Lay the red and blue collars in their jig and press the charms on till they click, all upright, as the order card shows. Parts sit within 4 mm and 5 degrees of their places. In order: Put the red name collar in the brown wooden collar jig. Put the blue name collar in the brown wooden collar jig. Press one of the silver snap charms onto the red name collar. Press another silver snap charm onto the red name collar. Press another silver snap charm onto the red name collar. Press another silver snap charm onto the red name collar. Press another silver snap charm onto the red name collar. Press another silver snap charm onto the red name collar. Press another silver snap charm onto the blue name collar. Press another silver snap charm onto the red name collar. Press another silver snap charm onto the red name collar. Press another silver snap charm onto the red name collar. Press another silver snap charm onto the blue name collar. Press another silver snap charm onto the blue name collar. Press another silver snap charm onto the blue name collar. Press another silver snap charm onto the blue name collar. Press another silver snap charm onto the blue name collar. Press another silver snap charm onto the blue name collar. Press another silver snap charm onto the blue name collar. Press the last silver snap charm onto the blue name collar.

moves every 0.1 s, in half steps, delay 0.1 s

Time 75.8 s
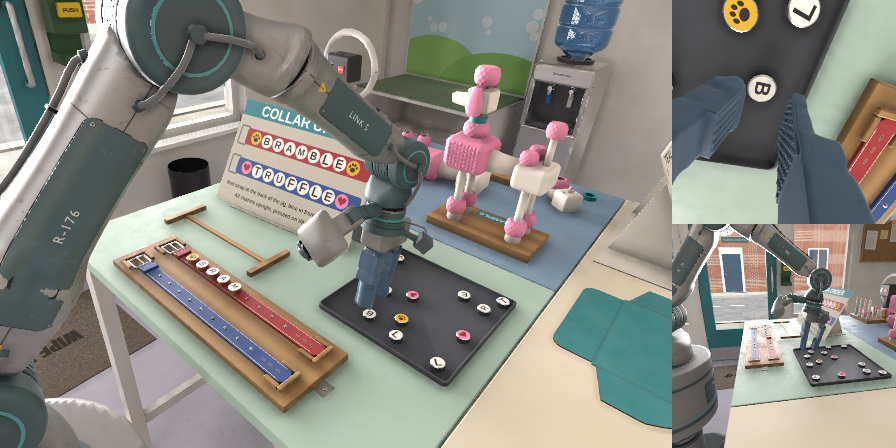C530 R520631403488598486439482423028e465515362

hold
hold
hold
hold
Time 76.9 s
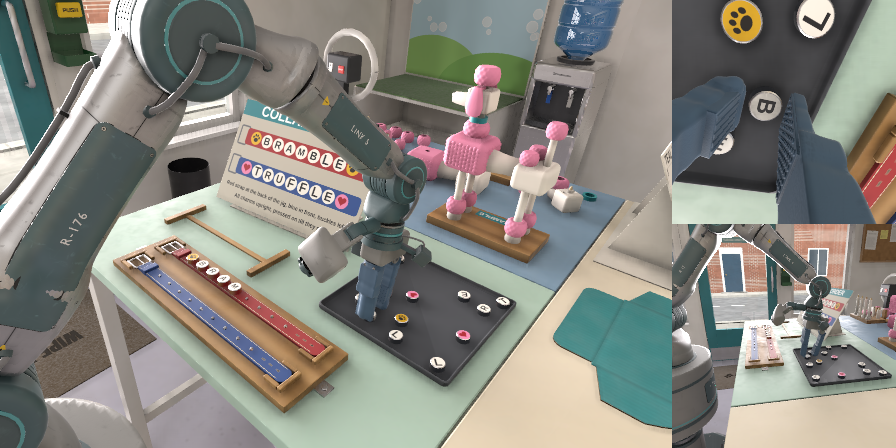C530 R519636403489599487439483423028e465516363

R498514499
R498504499500500500487
hold
hold
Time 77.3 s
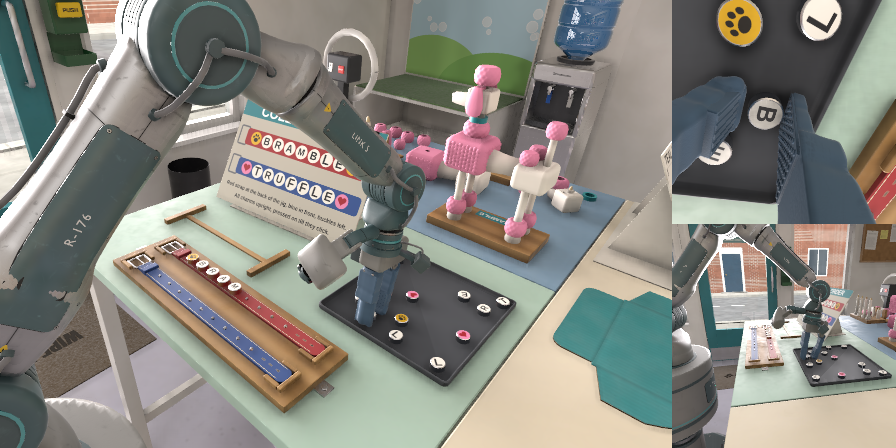C530 R519638403489599487439483423025e466517363

hold
hold
R498492499
R498486499500502500500
R498478499500504500490
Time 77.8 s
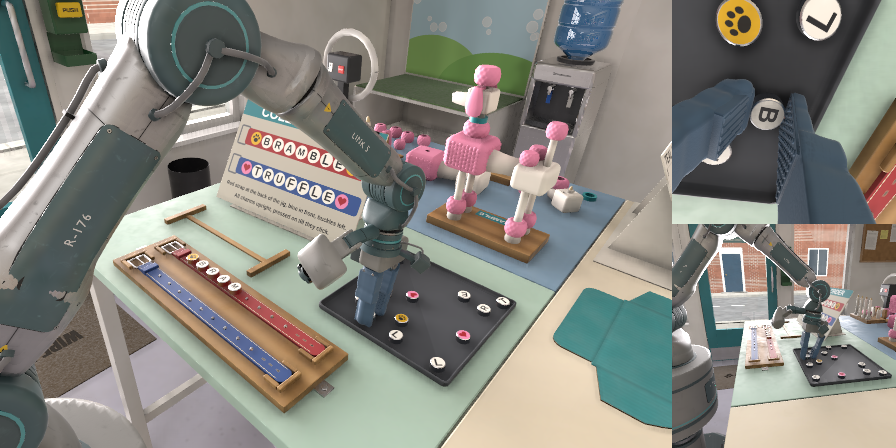C530 R519637403489599487439483423023e466516363

R499472498500508500500
R499464498500526500500
R494460498500546500500
R483460502500560500500
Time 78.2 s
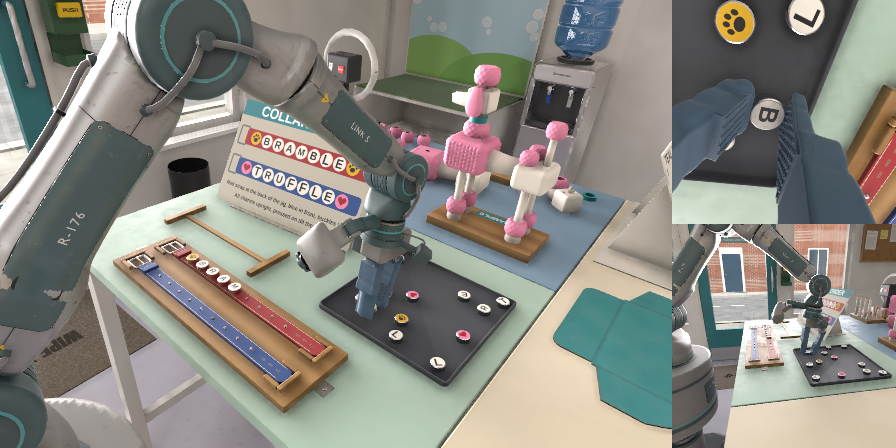C530 R519631402488598488429483432022e464514360

R467466506502568501500
R452480508502574501500
R444492510502578501500
R442498509501582502500
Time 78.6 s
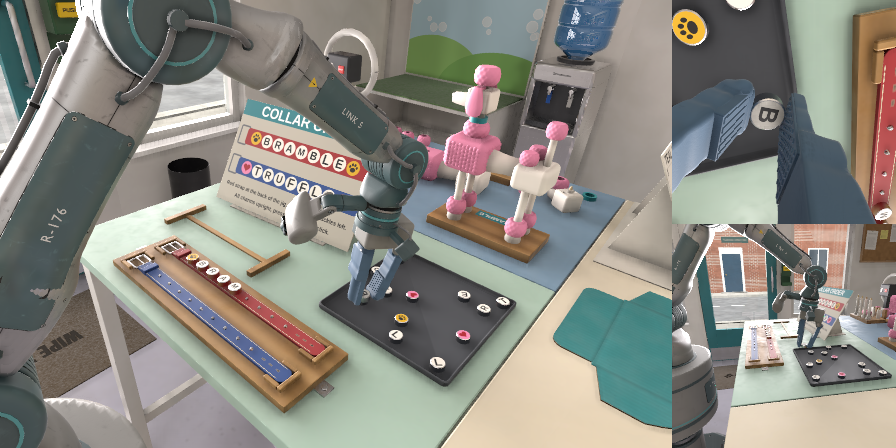C530 R512626404484599496404483476022e458509357

R442498509501584502500
R442496509502588501500
R441496511502590501500
R442498509502592501500
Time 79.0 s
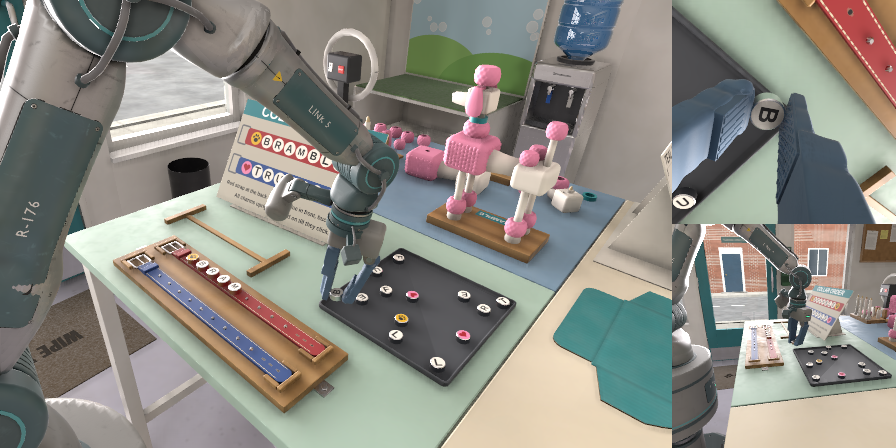C530 R500626406485599506409483537022e450504352

R442498509502592501500
R441498511500592500500
R441496511500592500500
R441498511501590502500
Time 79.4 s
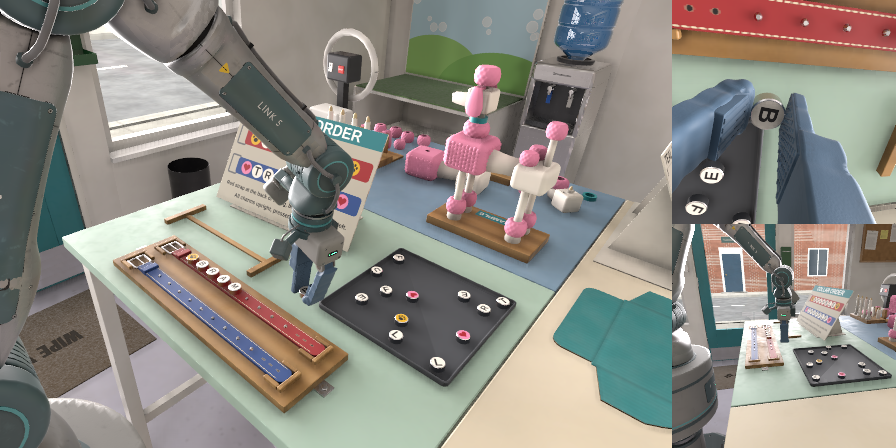C530 R488626408492599514453484587022e440499348

R442498509502586501500
R444498510500582500500
R446496510500580500500
R452498510502576501500
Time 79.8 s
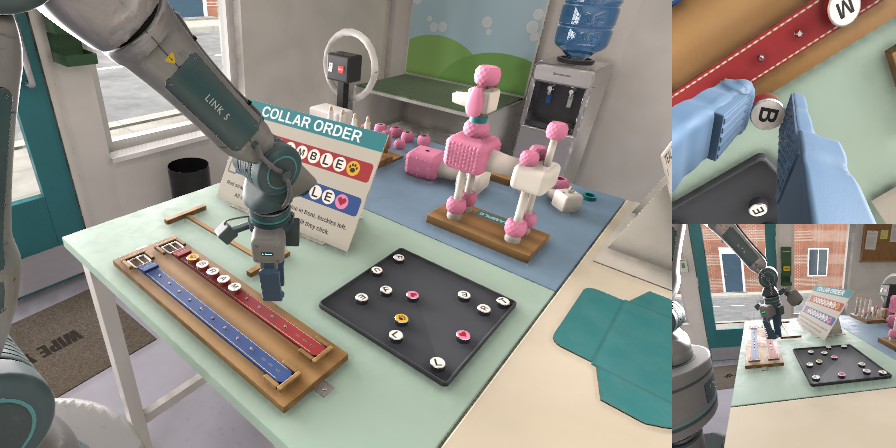C530 R476626411502599516512484598022e431497345

R459502508502570501500
R470510504499562502500
R481514503499554502500
R492516500500534500500
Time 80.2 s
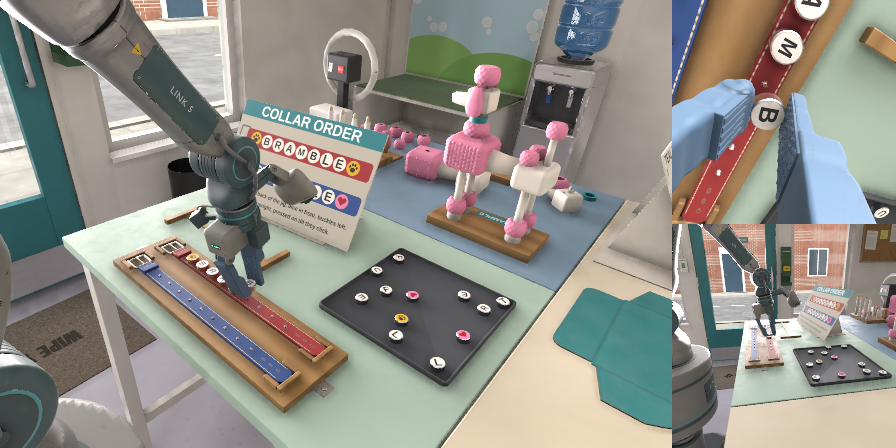C530 R468628413510599513557483581022e428496346

R499512498
R499506498500502500500
hold
hold
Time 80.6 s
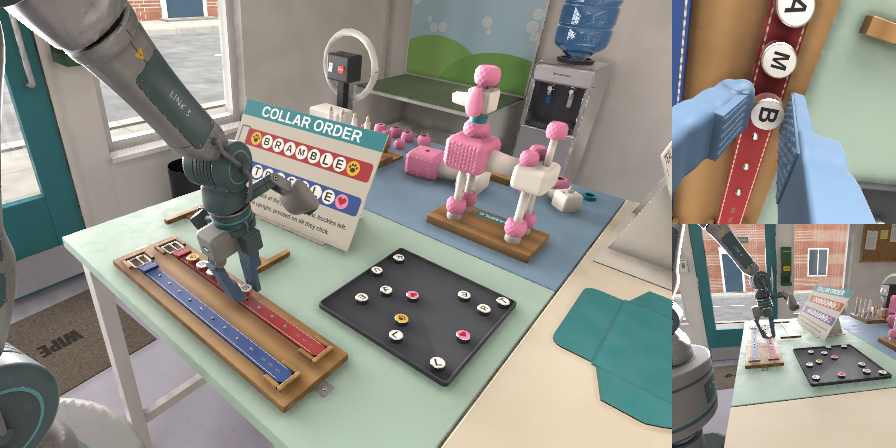C530 R467630413511599512565483574022e429497347

hold
R501498498
hold
R501498496
R501498496
hold
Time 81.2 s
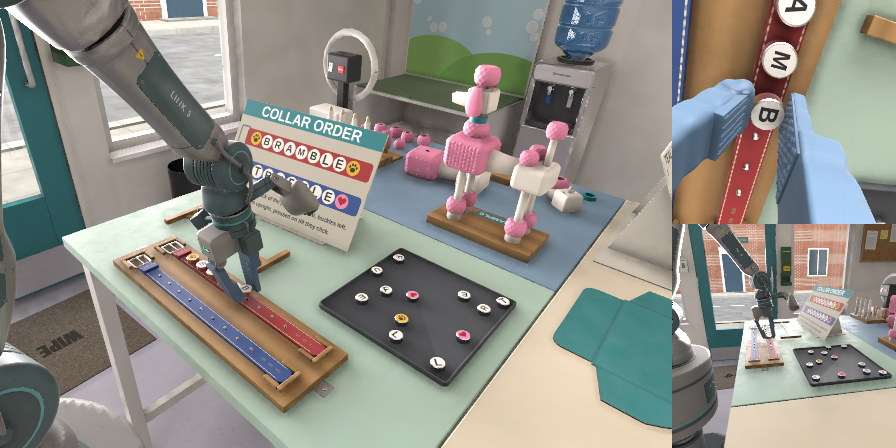C530 R468630412511599512565483574022e429497347

hold
R502506501502500499500
R502514501503500497500
R502516501
R500514500
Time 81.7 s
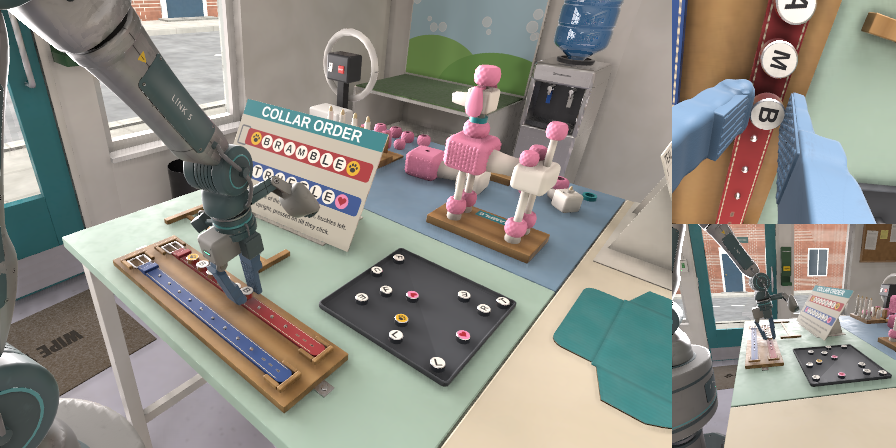C530 R468632413512598513565482574022e430497349

R501514498
R501516498
R500518500
R502514501
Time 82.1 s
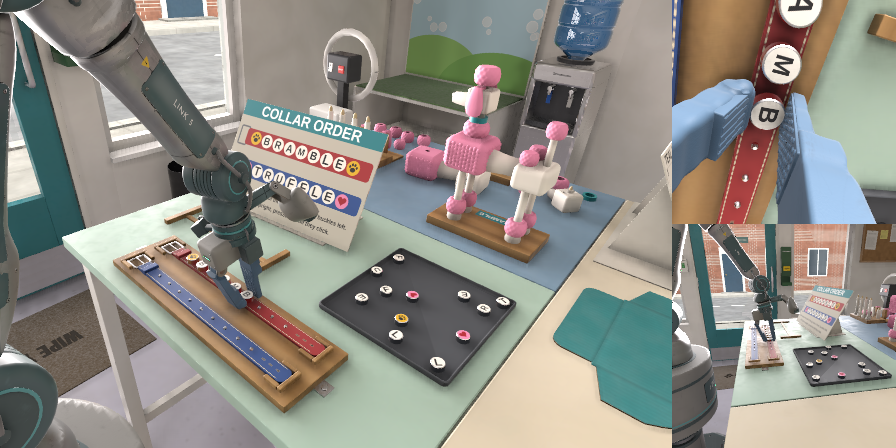C530 R468634413512598514565482574022e430498350

R502508501
R502502501
R502498501
R502494501
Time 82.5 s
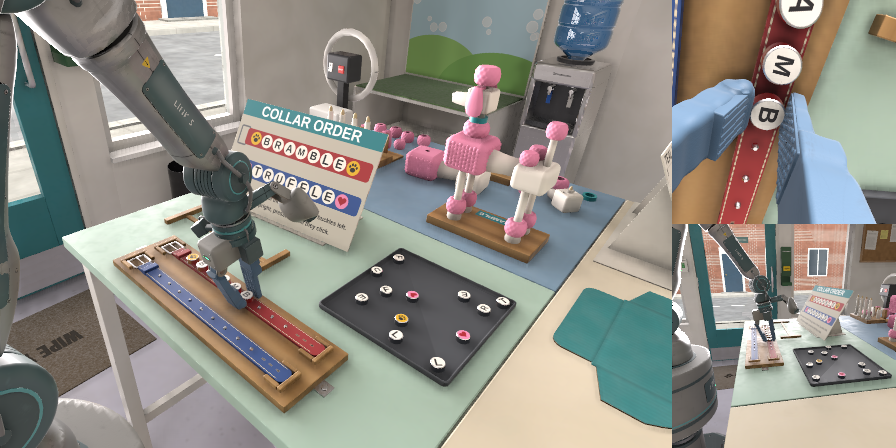C530 R468634413512598513565482574023e430498350

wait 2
R502496501500500500500
R502498501498500499510
R502498501500500500506
hold
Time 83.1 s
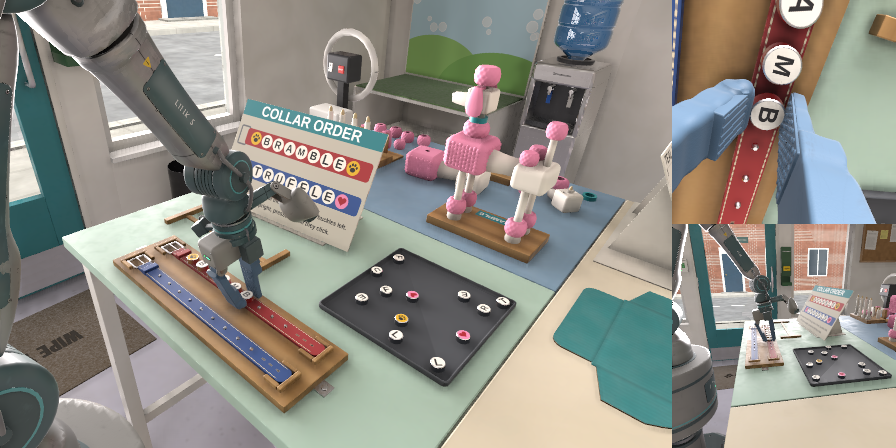C530 R468634413512599512565483574024e430498350

hold
hold
hold
R501494498
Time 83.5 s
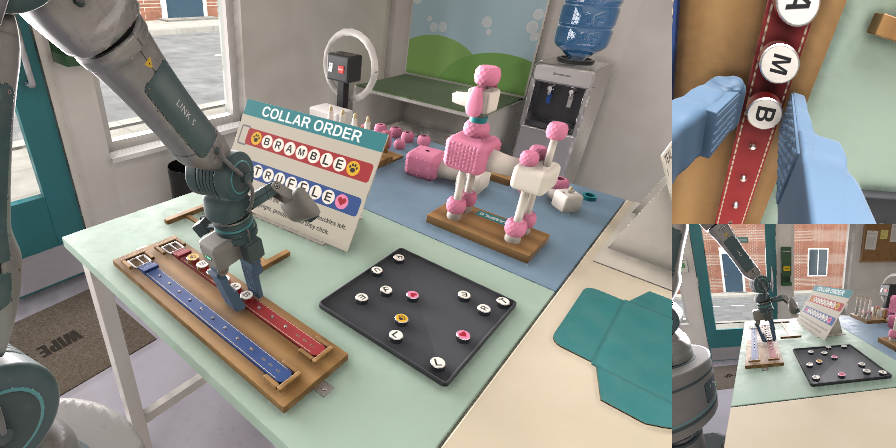C530 R468634413512598513565483574029e430498350

R501478498
R506460500500498500500
R538458504500494500500
R575466507499490502500
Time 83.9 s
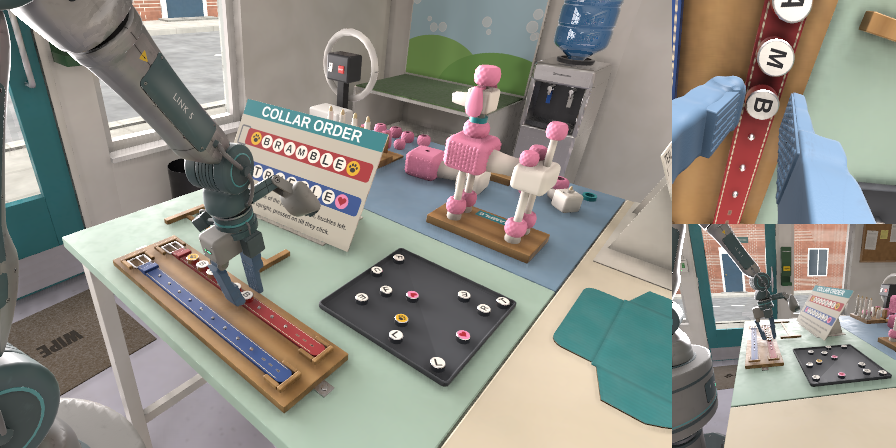C530 R469629413512598513564482575029e429497347

R605482511499486502500
R619492511500484500500
R625498512501482498500
R625498512501482498500
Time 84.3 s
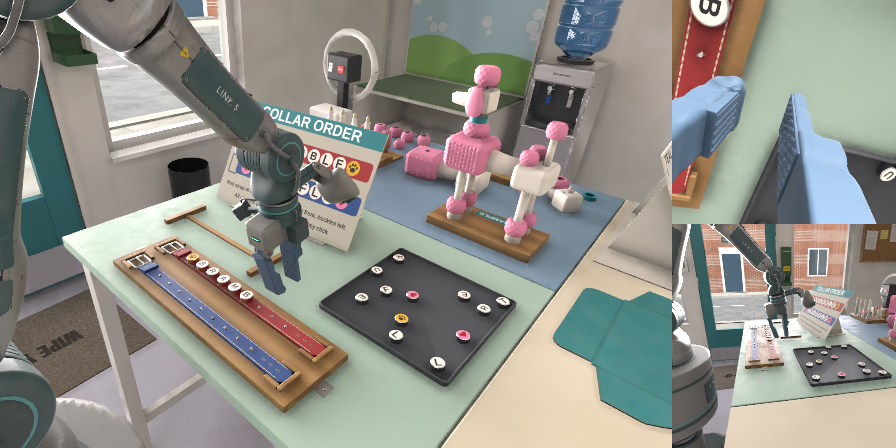C530 R492626416509599514556484581029e441501352

R625496512501482498500
R623496512501482498500
R623498512501480496500
R624498514501480496500
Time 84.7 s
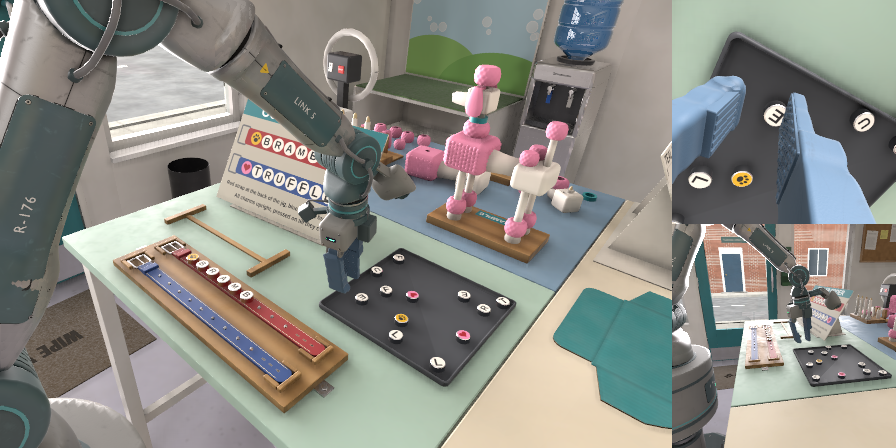C530 R518625419507599515544484588029e457509358

R624498514501482498500
R623498514501482498500
R623498514501482498500
R621498513501482498500
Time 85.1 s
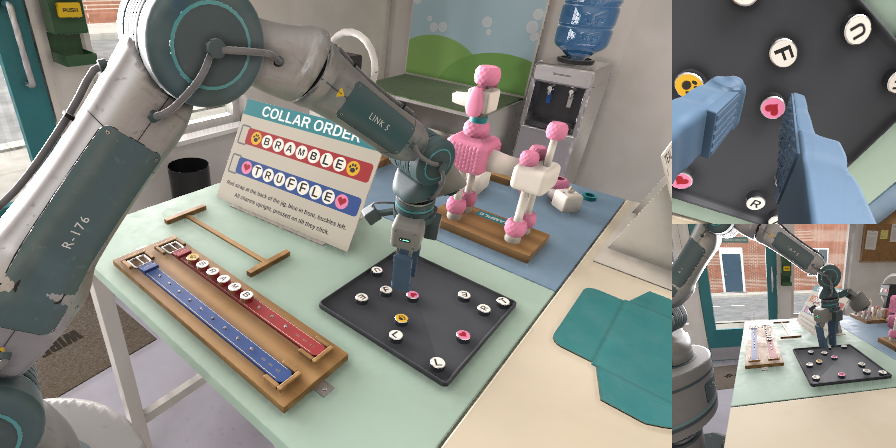C530 R545626422504599516531484594029e474522363

R613506511501484498500
R594518510503486497500
R556532507503490497500
R518538503501492498500
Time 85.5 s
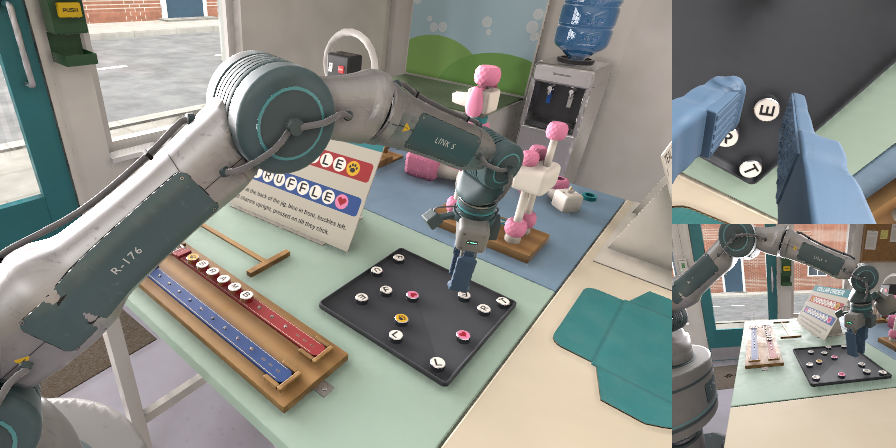C530 R567629424503599517520483597029e488538366

R499526502
R496508501
hold
hold
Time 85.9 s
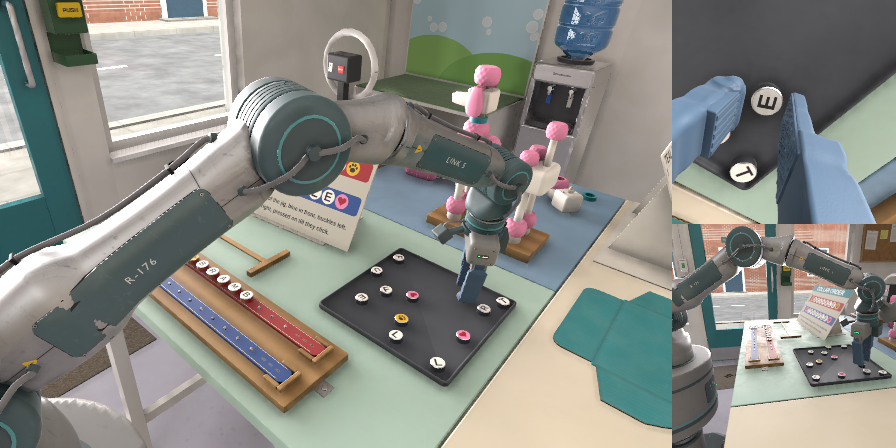C530 R568634424503599517517483597029e488539366

hold
hold
R496498501
hold
R496496501
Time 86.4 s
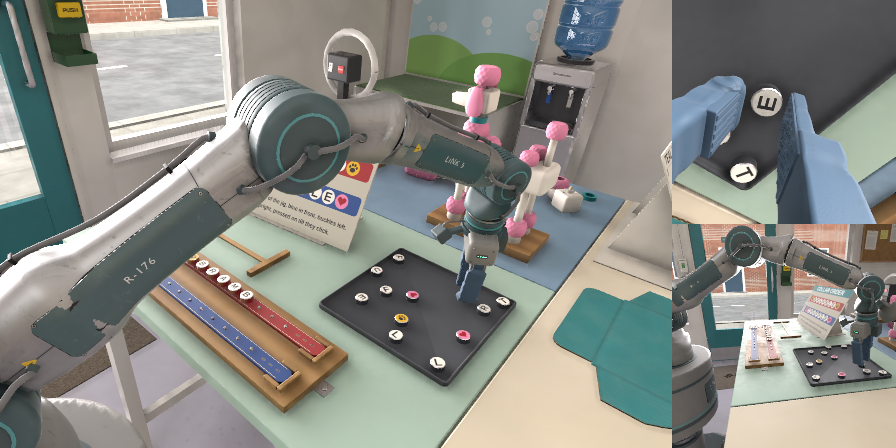C530 R568634424503599517518483597029e488539366

hold
hold
R496498499
R498502501
R499508504
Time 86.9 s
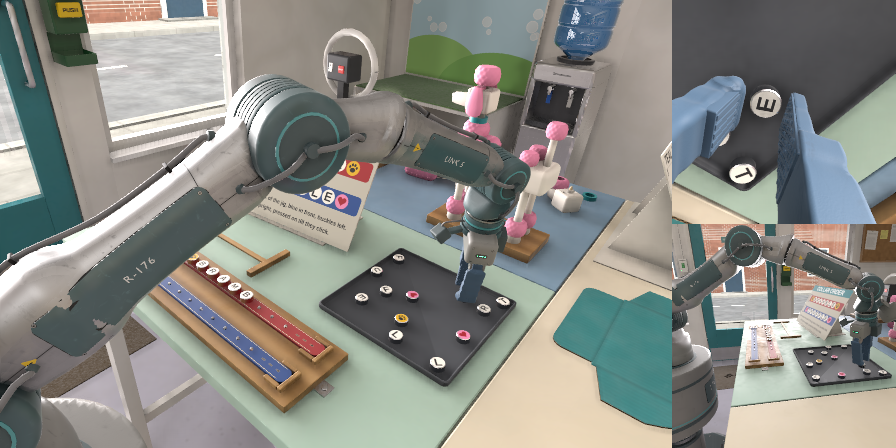C530 R568634425503599517518483597029e488539367

R501516504
R499520502
R498516499
R496508499
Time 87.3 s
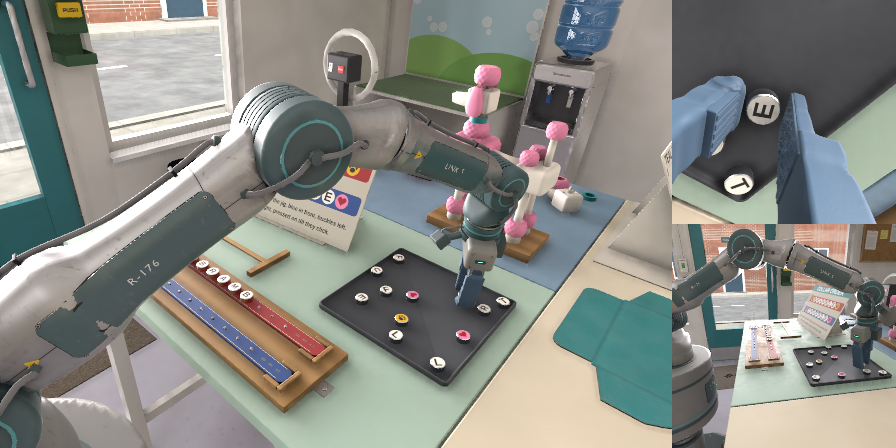C530 R568638425503599517517483597029e489542367

R496500499501500498487
hold
R498498499500500500500
hold
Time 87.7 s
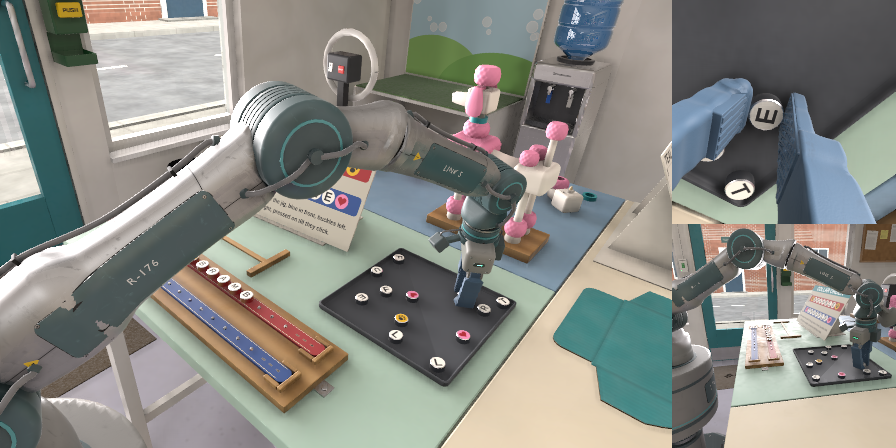C530 R568638425503599517517483597023e489541367

R498498499
hold
R496486499
R496466499500496500490
R486444496500482500500
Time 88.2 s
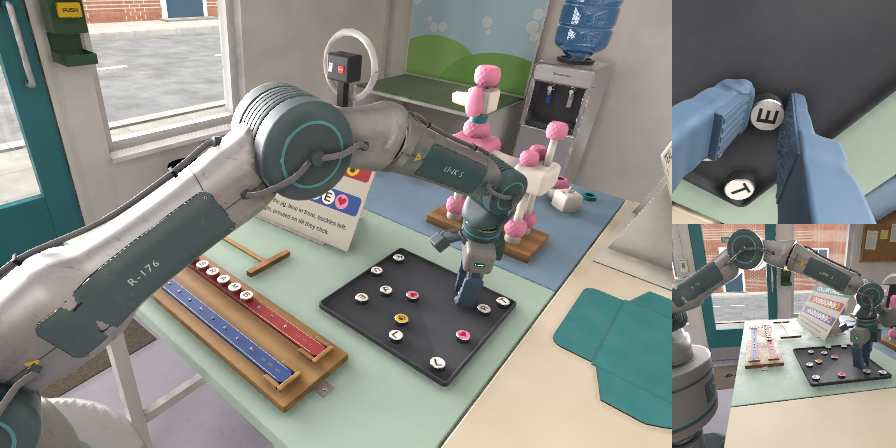C530 R568637425503599517517483597023e489540367

R466430487500464500500
R436438475500448500500
R407466461500438500500
R388490454499430502500
